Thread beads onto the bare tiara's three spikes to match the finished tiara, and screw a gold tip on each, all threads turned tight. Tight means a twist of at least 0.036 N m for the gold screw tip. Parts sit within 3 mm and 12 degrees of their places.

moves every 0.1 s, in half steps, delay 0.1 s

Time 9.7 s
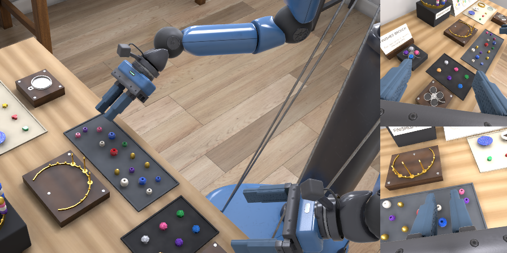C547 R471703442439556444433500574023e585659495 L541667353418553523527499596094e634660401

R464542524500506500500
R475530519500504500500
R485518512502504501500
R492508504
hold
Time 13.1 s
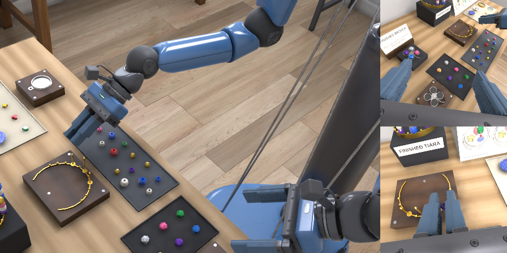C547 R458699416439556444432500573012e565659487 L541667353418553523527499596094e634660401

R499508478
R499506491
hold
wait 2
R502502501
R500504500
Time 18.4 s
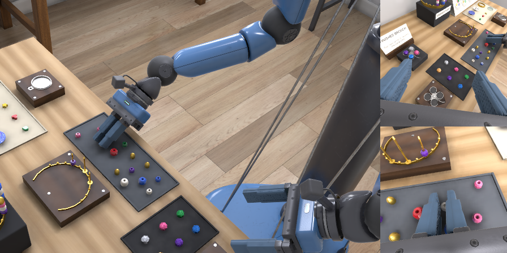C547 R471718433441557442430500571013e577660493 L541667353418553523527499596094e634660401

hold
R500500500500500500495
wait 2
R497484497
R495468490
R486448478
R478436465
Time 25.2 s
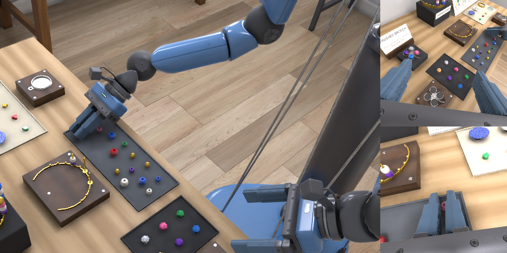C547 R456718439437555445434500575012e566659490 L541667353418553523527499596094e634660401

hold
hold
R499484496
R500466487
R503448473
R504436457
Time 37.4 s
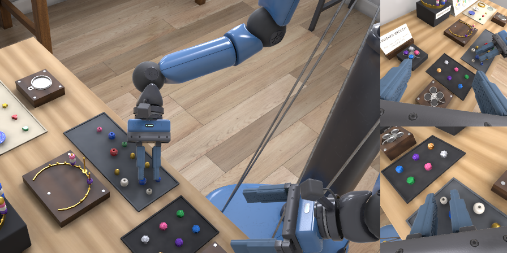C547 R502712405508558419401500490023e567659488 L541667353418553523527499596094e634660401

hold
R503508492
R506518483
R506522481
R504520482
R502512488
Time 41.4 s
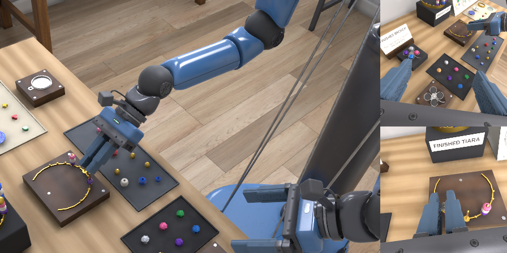C547 R469701400445557440426500568012e565658484 L541667353418553523527499596094e634660401

hold
hold
hold
R500504500
R500506500
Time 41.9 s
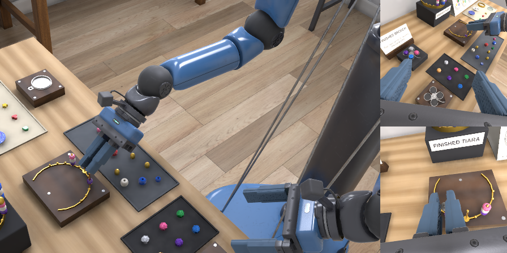C547 R469701400445557440426500568012e564658484 L541667353418553523527499596094e634660401

R500508500
R502512501
R502524501
R500534500
R500526500
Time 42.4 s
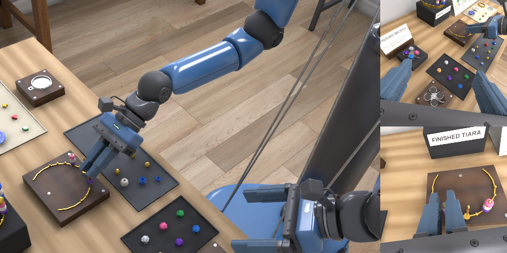C547 R469706400445557440426500568012e564658483 L541667353418553523527499596094e634660401

R500512500500500500510
R500502500500500500507
R500500500
hold
hold
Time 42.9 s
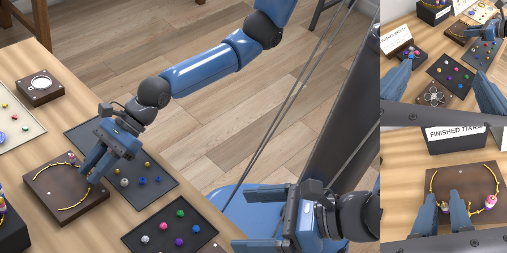C547 R469708400445557440426500568022e564658483 L541667353418553523527499596094e634660401

hold
hold
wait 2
R513492513
R524484529500500500504
R528484554500502500500
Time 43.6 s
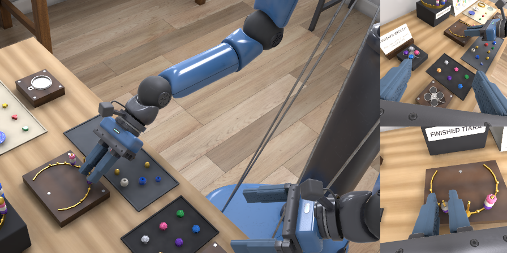C547 R470708401445557440426500568019e565659484 L541667353418553523527499596094e634660401

R527488577500504500500
R515502594500506500500
R497514601500508500500
R489520602500508500500
R488522597500508500500
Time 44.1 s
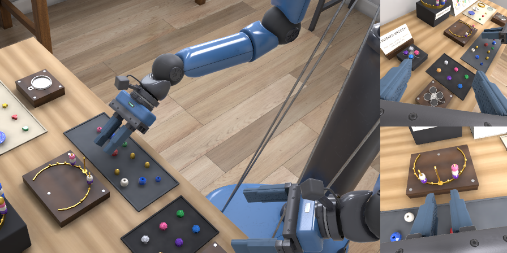C547 R474707423442558442429500571023e578660494 L541667353418553523527500596094e634660401

R491520588500508500500
R493516576500508500500
R495512559
R496508543502504501500
R497506527
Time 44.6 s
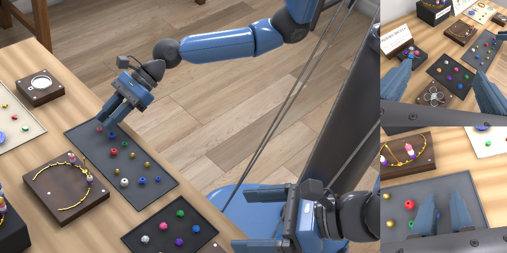C547 R472711445439557446434500575023e583660495 L541667353418553523527499596094e634660401

R498502512500502500500
hold
hold
R500500500
hold
R498502499
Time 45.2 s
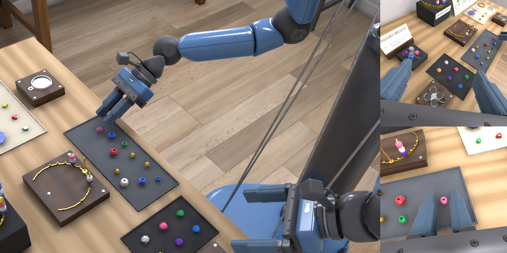C547 R471712449438557447435500576023e584659494 L541667353418553523527499596094e634660401

R494510494
R490518486
R488520485
R489518488
R492512491
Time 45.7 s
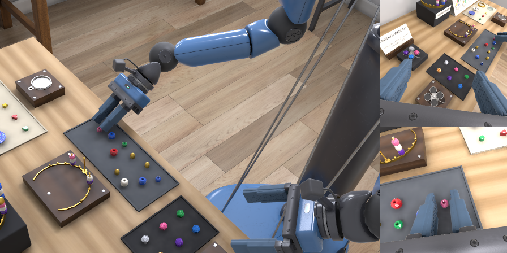C547 R469716446438558447435500576023e581660494 L541667353418553523527499596094e634660401

R495506496
R498504499
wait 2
R500498500500500500485
R500500500
hold
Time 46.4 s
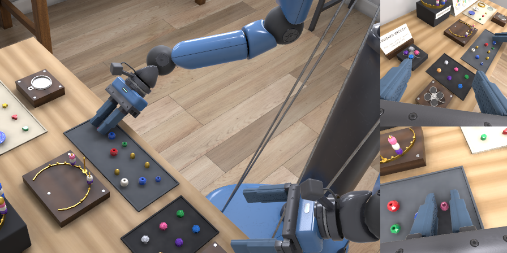C547 R468718445438557447435500576023e579660494 L541667353418553523527499596094e634660401

hold
hold
hold
hold
hold
R500482494500500500495
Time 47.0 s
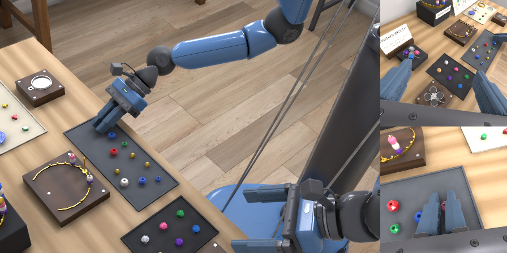C547 R468718445438557447435500576012e579660493 L541667353418553523527499596094e634660401

R499460483
R501438466500498500500
R501428448500496500500
R500436424500494500500
R501452405500490500500
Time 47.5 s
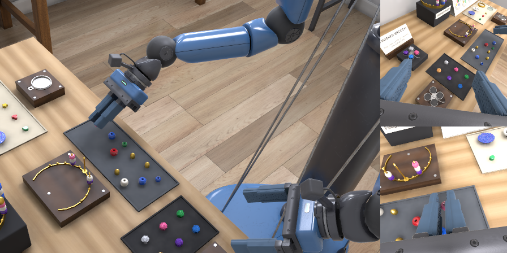C547 R468704436439558446434500575012e579660494 L541667353418553523527500596094e634660401

R502472395500490500500
R502486395500490500500
R503492404498490499500
R503496417498492499500
R502506437500496500500
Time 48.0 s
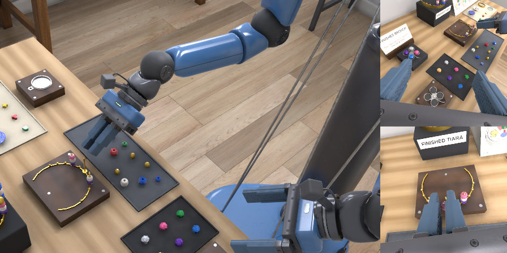C547 R469698408444558441427500569012e569659488 L541667353418553523527499596094e634660401

R502514458
R501512477
R499506491
R501504498
hold
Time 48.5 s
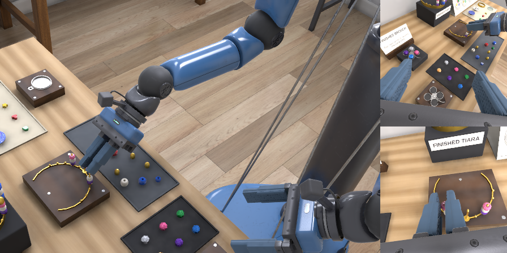C547 R469701400444558440427500568012e565658484 L541667353418553523527499596094e634660401

hold
hold
R499502502
R499504502
R500508500
R500512500
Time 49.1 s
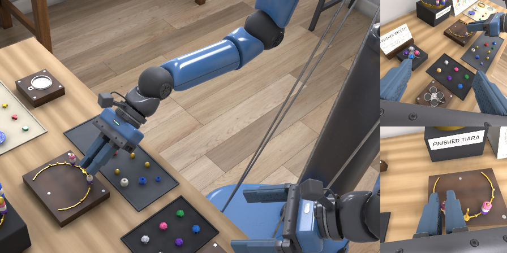C547 R469702400444558440427500568012e565658484 L541667353418553523527499596094e634660401

R500514500
R500516500
R500512500
R500506500500500500510
R500502500500500500506
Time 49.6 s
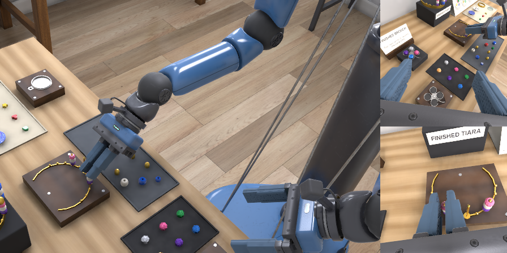C547 R469705400444558440427500568012e564658483 L541667353418553523527499596094e634660401

hold
hold
hold
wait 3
R511494510
R525490521500500500509
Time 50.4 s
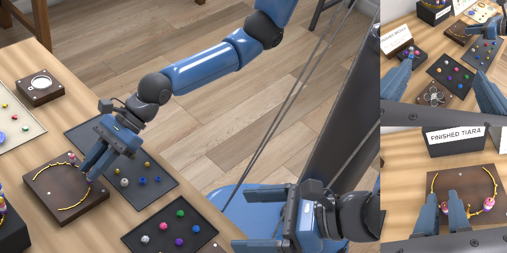C547 R469706400444558440427500568018e564658483 L541667353418553523527499596094e634660401

R547494531500496500500
R567502533500490500500
R581516528500486500500
R582526519500484500500
R573526514500486500500
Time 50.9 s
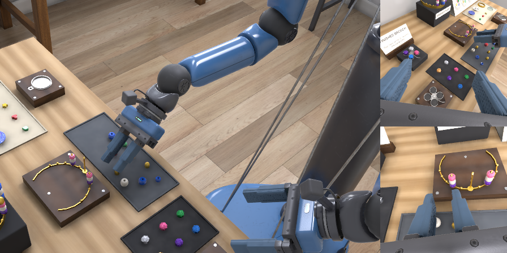C547 R483706407448558437423500563027e576660493 L541667353418553523527499596094e634660401

R559522512500488500500
R547518510500490500500
R533512507500494500500
R520506505
R509504503501498498500
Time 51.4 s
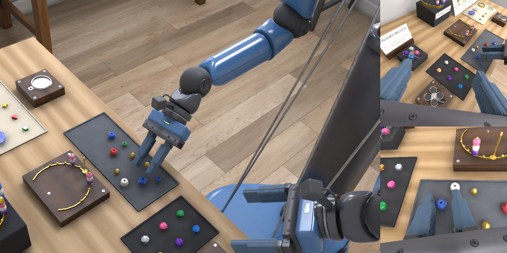C547 R499712411455558432417500555027e585659500 L541667353418553523527499596094e634660401

hold
hold
hold
hold
R497508490
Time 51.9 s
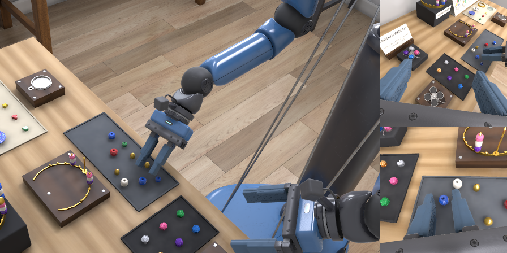C547 R500712411456559432416500554027e586659501 L541667353418553523527499596094e634660401

R493518483
R491522482
R491520484
R493512489
R498506495
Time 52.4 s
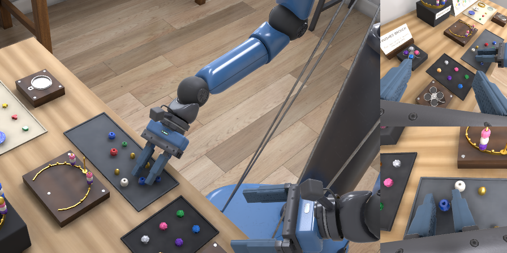C547 R498717407456559432416500554027e582660498 L541667353418553523527499596094e634660401

hold
hold
R500500500500500500484
hold
hold
R500500500
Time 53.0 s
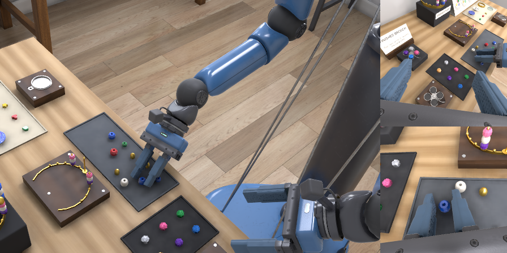C547 R498717407456559432416500554027e581660497 L541667353418553523527499596094e634660401

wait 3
R500500500500500500493
hold
hold
R494482500
R483462501500502500500
R466440501500504500500
